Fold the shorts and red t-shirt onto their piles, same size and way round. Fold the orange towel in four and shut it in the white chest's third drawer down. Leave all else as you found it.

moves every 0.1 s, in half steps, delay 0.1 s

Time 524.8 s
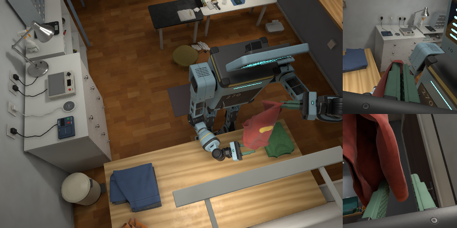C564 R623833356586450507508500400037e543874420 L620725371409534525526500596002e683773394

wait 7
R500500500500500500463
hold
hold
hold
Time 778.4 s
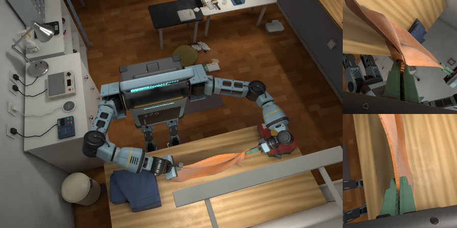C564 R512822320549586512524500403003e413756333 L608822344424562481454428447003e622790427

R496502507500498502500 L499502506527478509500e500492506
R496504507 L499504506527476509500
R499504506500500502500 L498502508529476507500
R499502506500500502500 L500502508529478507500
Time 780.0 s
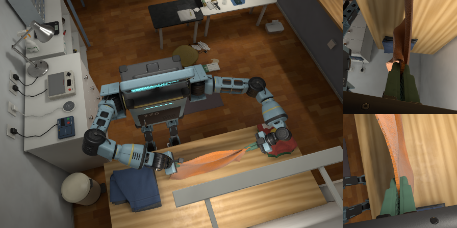C564 R511825326546588511524500403003e414753335 L607824350424562481519493402003e623790433

R497502505500500502500 L502502507526478504500
R499502506e504488507 L502502507526480504500
R499502506e505492505 L502502507526480504500
R499502506 L502502507526480504500
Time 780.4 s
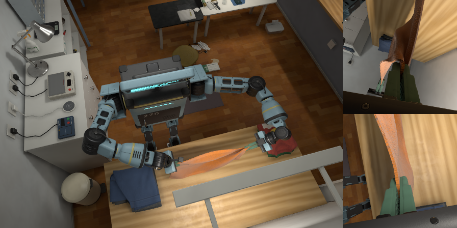C564 R511825327545589511524500403003e414752335 L608825351425563481534512407003e623790434

R499504506500498502500 L500504506524480504500
R499504506 L500502506524480504500
R499502506500500502500 L502502507524480504500
R499502506 L502502507524480504500
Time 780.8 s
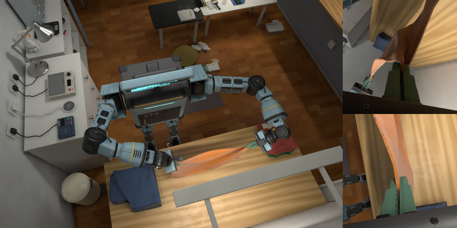C564 R510826328544589511525500403003e415751336 L608826353426565482547530417003e623789435

R499502506 L503502505522480502500
R499502504 L503502505522480502500
R499502504500498502500 L502502507522480503500
R499502504 L502502507520482503500
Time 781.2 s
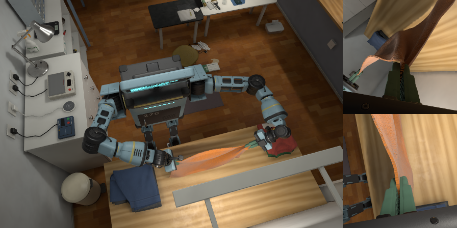C564 R510826329544589511524500403003e415751336 L609826354427566482557544431003e623789436

R499500506 L503502505520482503500
R499500506 L501502504520482503500
R497502503500500502500 L501502504518484502500
R499502504 L501500504516484500500
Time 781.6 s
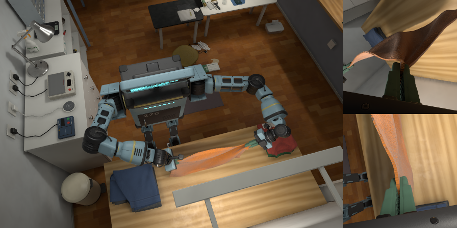C564 R510827330543590511525500403003e415751336 L609827355428567482564554446003e623789438

R499502504 L503500505516484500500
L501500502510490501500
hold
R500500500 L500500500
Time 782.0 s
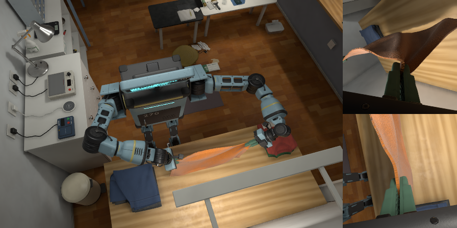C564 R510827331542590510525500403003e415750337 L609827356430569482568559457003e623790439

hold
hold
hold
hold
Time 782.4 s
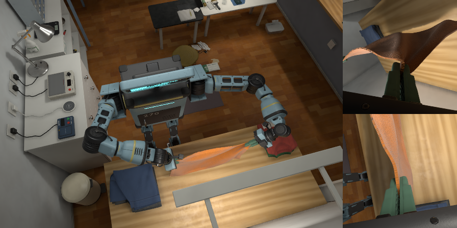C564 R510827331542590510525500403003e415750337 L609827356430569482568559456003e623790439

L500500500502498500500
R500500502 L501502502508492502500
R499500506500500502500 L503502505512488501500
R499502506 L503502505514486501500
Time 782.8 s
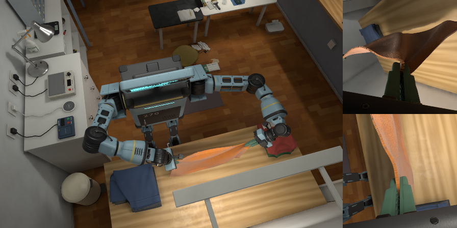C564 R510827331542590510524500403003e416750337 L609827356430569482569561461003e623790439

R499502504 L501502504514486501500
R499502504 L501502504514486501500
L501500502514486501500e500492502
R500500502 L501500502514488501500
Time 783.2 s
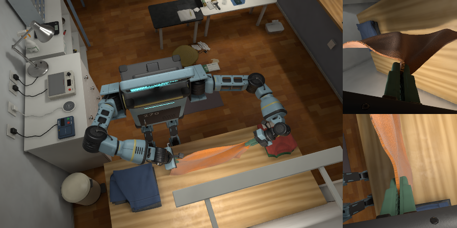C564 R509827332542590510524500403003e416750337 L610828357431570482572565474003e623790440

R500502502500500502500 L501500502512490501500
R500504502 L501504502
L501502502502498500500
hold
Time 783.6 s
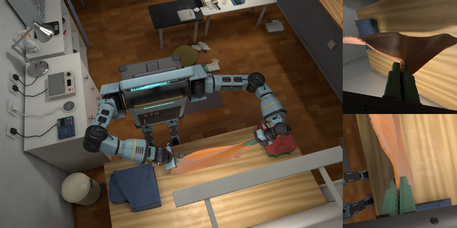C564 R509828332541591510524500403003e416749337 L610828358431571483573567483003e623789440

hold
hold
hold
hold
hold
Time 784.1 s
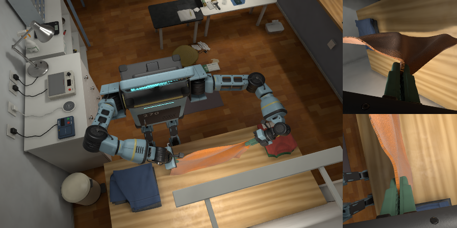C564 R509828332541591510524500403003e416749337 L610828358431571483573567483003e623789440

hold
hold
E501501
E514509
E542525
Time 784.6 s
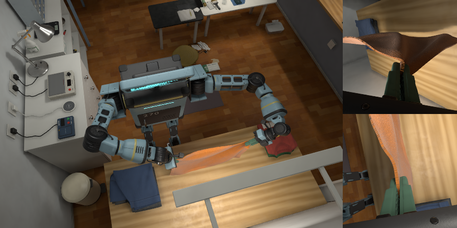C564 R509828332541591510524500403003e416749337 L610828358431571483573567483003e623789440

E573544
E594557
E595557
E573544
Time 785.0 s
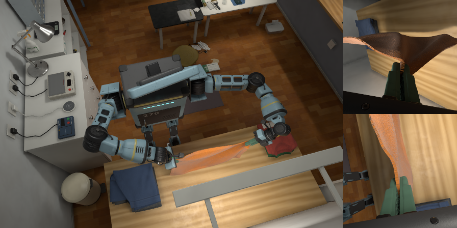C564 R509828332541591510524500403003e416749337 L610828358431571483573567483003e623789440

hold
hold
hold
hold
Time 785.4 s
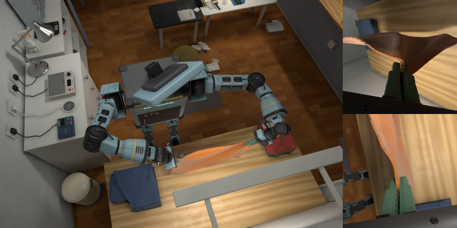C564 R509828332541591510524500403003e416749337 L610828358431571483573567483003e623789440

hold
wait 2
R496502507 L500502506500498500500
R492506512 L501504514503498500500
R489508515 L501506517503498500500
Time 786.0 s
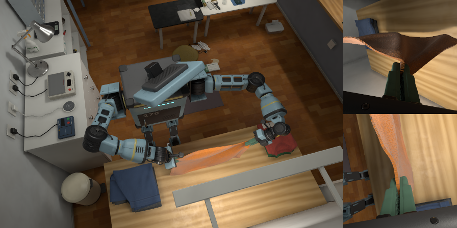C564 R509828333541591510524500403003e416749338 L610828358431571483573567483003e623789441

R491508516 L501508517
R489510517 L501512520501498501500
R491512516e500490506 L501512520
R491514516500498503500 L502514518503498500500
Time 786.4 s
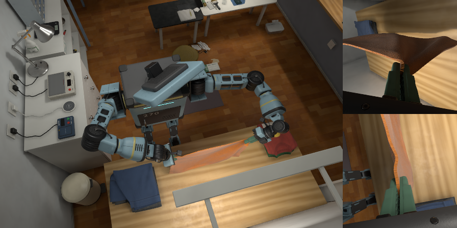C564 R507830337541591510524500403003e415748338 L610830363431571483573567485003e623790444

R491514516 L502514518503498500500
R492514514 L501514517503496500500
R492518512 L501518514
R492520512 L502520513503498500500
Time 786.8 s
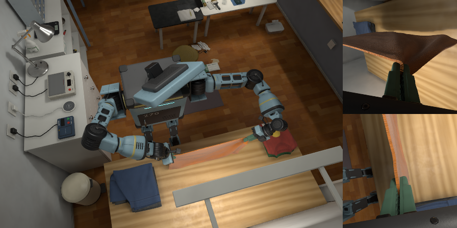C564 R505833340540591510525500403003e416747339 L610833366432571483573567487003e622792448

R495520509 L500520511503496500500
R496524507500500503500 L500522508503496500500
R496528507499500504500 L500526508
R497530506499498504500 L500530506504498501500
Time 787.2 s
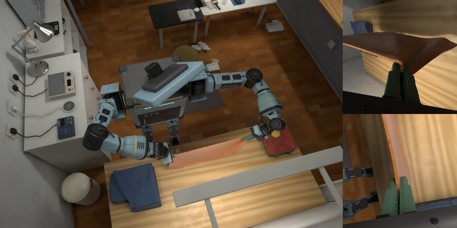C564 R504838342539591510524500403003e417747339 L610838368432571482573568490003e622793450

R499530504499498504500e526498502 L502532504504496501500
R500528500499500504500e524500500 L501528501
R498526496e518506498 L503526497503496500500
R501526490 L504526490503494500500
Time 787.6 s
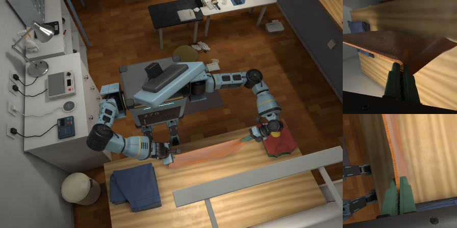C564 R504844342537592509525500403003e422747338 L610844369432571483573568492003e622794451

R504526481 L505524483503494500500
R505526477 L508526477503496500500
R506524473 L509524473503494500500
R506522473 L507524474503494500500
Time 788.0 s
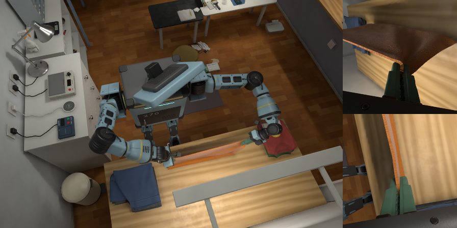C564 R505850339537593509525500403003e424751336 L611850365432571481573569496003e622794447

R506524473 L508524477503494500500
R505524474 L509522476501494501500
R506522476 L508522477501496501500e500494467
R506522476 L508522477503496500500
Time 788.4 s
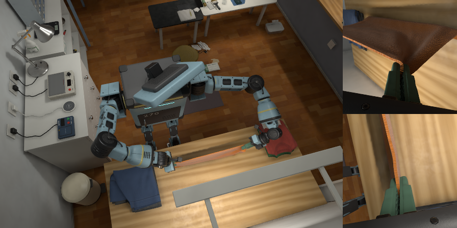C564 R507855333537593509525500403003e425757333 L612855360432570480572569501003e623794440

R506522476 L508520477503494500500
R505524477 L506524479503494500500
R505520477 L508522477503494500500
R506520476e507520493 L508522477503496500500
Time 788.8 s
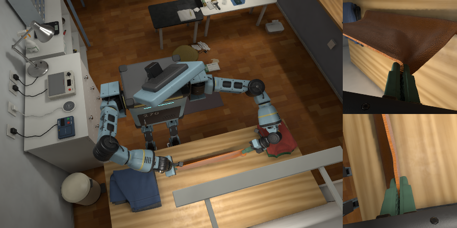C564 R508860328537593509525500403003e426763331 L614860355433571479572570504003e623794434

R506520476e510520493 L508522477503496500500
R505522477 L506520479503494500500
R505520477 L506518479503494500500
R506518479e500532492 L506518479501496501500
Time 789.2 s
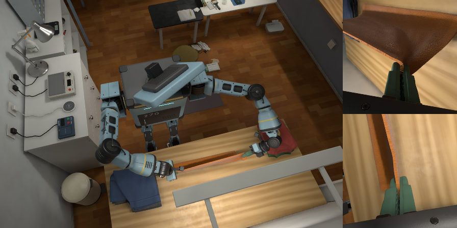C564 R509865323536593509525500403003e427768329 L615864350433571478571570508003e622795427

R505520480e494538489 L506520479501496501500
R505520477 L506520479503494500500
R506520479497500500500 L506520479e494522480
R505516480496500499500 L506518479500496500500e494522480
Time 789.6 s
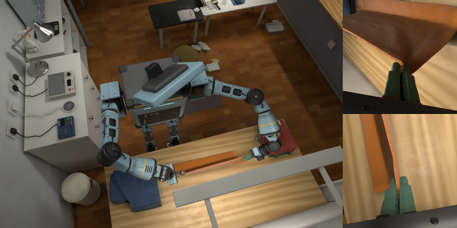C564 R510869318536593509525500403003e427776327 L616869345433571477571570511003e621797421

R504518481496500499500 L505520483501494501500e492516479
R504518481496500499500 L504518481503494500500e493514478
R505514480496498499500 L506514481503496500500
R505518483496498499500 L505518483503496500500
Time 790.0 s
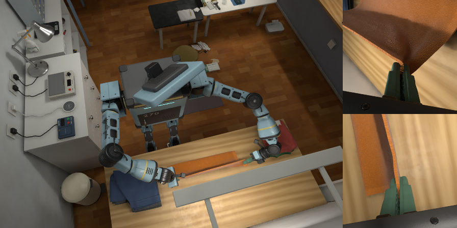C564 R511872314537593506524497403003e428779327 L617872341434571475570570514003e619801416

R505514483496500499500e500520497 L505514483
R504514484496500499500e497522497 L505512486500496500500
R502514486e497522497 L505514486501496501500e492520485
R504512484496500499500e501516499 L505514486503496500500e491522483
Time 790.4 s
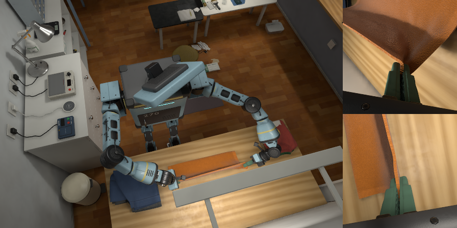C564 R512876311538592504525494403003e429783326 L618876337434571474569570516003e617804412

R504512487 L504514487e491518483
R504508487 L504508487500496500500e494514486
R501512490497500500500 L502512491e492514488
L503506494e494508492
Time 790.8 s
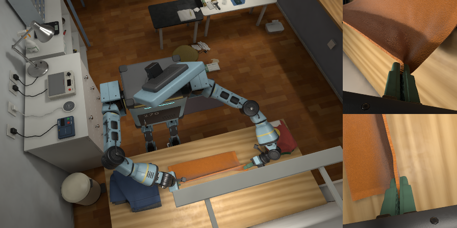C564 R513879308538592503525493403003e429787326 L619878335435571473569570519003e616808408

Le498504496
R500500500
hold
hold
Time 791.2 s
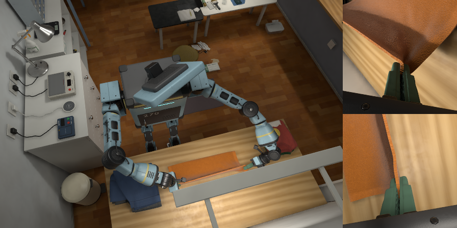C564 R513879308538592502524492403003e430787326 L619879334435571473569570519003e615809407

hold
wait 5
R497502503497500500500 L499502504503498500500
R496506507494500500500e496498499 L498504509503494500500
R496508510493500499500e494500497 L498506511501494501500
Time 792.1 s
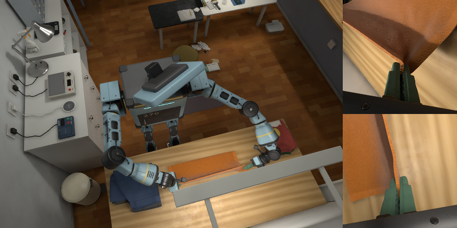C564 R513879308538592501524491403003e430787326 L619879334435571473568570519003e615809408

R498508511491500498500e497496500 L496508513501494501500
R496508510490500499500e501490501 L496508513501492501500
R495508512490500499500e503490503 L498508514500492500500
R495514514490500499500e504492501 L496514519503492500500
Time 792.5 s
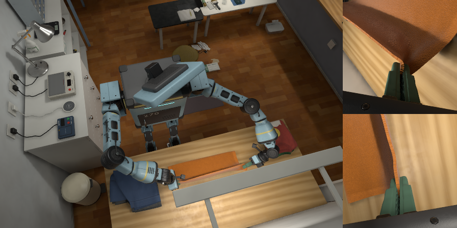C564 R512880310539592495524485404003e429786326 L618880337436571470567571523003e617808413

R495510514489500498500e504490501 L495510517501492501500
R494514516487500499500e504496501 L496512519501492501500
R495512514486500498500e501500501 L496512519501490501500
R494514516487500499500e496510499 L496514519503490500500
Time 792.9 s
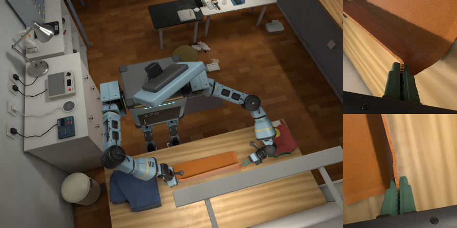C564 R511883313540591488524477406003e430785326 L617883341437571468565571528003e619808418

R494516519487500499500 L495516520503490500500
R495516517486500498500 L495516520501490501500
R495514517487500496500 L495514520501490501500
R495516517487500496500 L495518520501490501500
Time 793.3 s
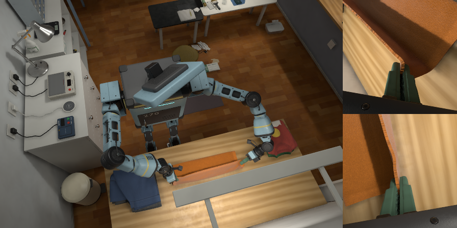C564 R510887317541589480524468408003e429788326 L616886345439571464562571533003e620807424

R495516517486500498500 L495518520501488501500
R492518517486502498500 L495518523501488501500
R494518519486502498500 L495518523501490501500
R494518519484500496500 L495520520503490500500
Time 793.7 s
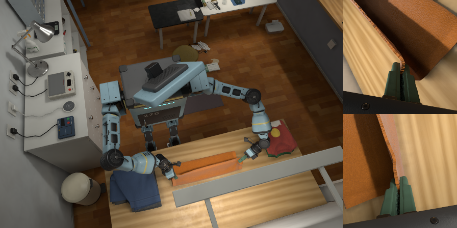C564 R509890321543586471523459412003e426796325 L615890349442571460559571539003e621807429

R494518519486500495500 L494520521503490500500
R494518519487500496500 L495518523501488501500
R494518519487502499500 L497518521500488500500
R494518519487502499500 L497518521500490500500
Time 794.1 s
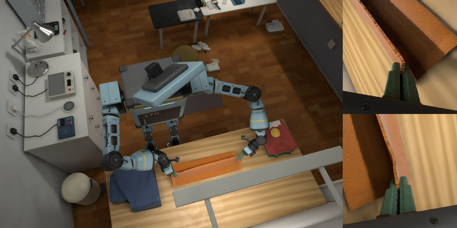C564 R507894325545581463521450416003e424804325 L614894354445571456555570544003e621807434

R494518519486502498500 L495516520501490501500
R492518517484502499500e509528505 L495516520501490501500
R492518517487502499500 L495516520501490501500
R494516516487502499500 L495516520500490500500
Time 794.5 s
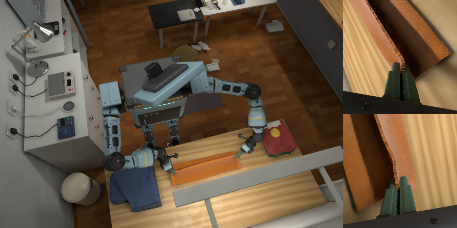C564 R506898329545577454520442421003e425811327 L613898358448571453552570549003e622807438

R494516516487502499500e499538510 L496514519500490500500
R494514516489502500500e492542512 L496516519501492501500
R492514514490502499500e492542512 L496516516501492501500
R493514513490502499500e495538512 L496516516501492501500
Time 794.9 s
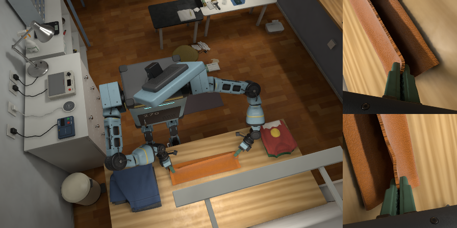C564 R505902333545572448519435426003e425819329 L612901362451571449548571552003e622807441

R496514513492502500500e496538513 L498514514501492501500
R496512510492502500500e495534514 L498512511500492500500
R495512509492502500500e495532514 L498512511500494500500
R495512509492502500500 L498512511503494500500
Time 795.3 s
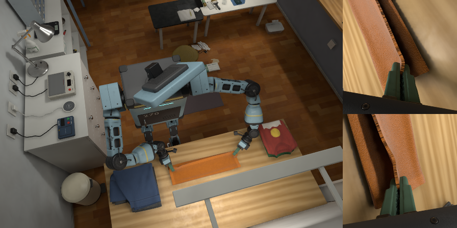C564 R504905336544569443518431430003e424826331 L611904365453571447544571555003e622808443

R498510509494502500500 L499512510503494500500
R499506504
hold
hold
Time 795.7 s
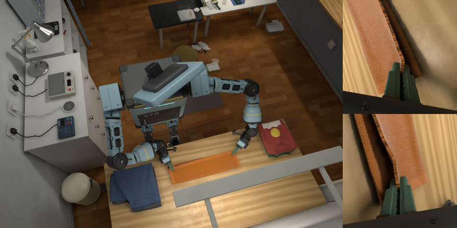C564 R503907337544567440517428433003e424830333 L611907367455571446543570557003e621809444

hold
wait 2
R500492497503500500500 L503492497499504499500e499504507
R500482497507500501500 L503482494499508499500e500500506
R501476496510498501500 L504478493499510499500
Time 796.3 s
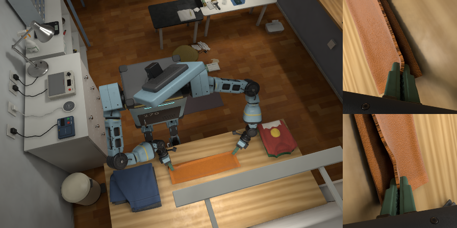C564 R503906337544567441517429432003e424830333 L611906366454571446544570556003e621809445

R503474497510498501500 L502474489499512499500
R503470494510498501500 L504470490499512499500
R500470497513498501500 L504468490499514499500
R501468499516498501500 L502468491497516497500
